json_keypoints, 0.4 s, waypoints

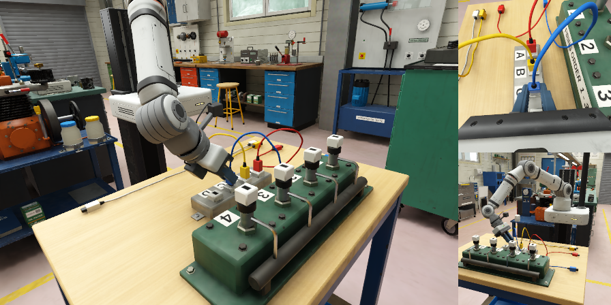R 621 -191 73, 2 66 -75, 100 -3 0, 20. Base. Camera 1015 -579 357, -65 66 -38, 72 69 -5
{"arm": {"points": [618.4, -269.9, 163.0, 601.0, -190.5, 72.5, 640.8, -191.5, 72.7]}, "base": [0.0, 0.0, 0.000]}

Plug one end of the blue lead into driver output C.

{"arm": {"points": [618.8, -268.9, 150.7, 611.0, -190.7, 59.5, 631.0, -191.2, 59.5]}, "base": [0.0, -0.1, 0.000]}
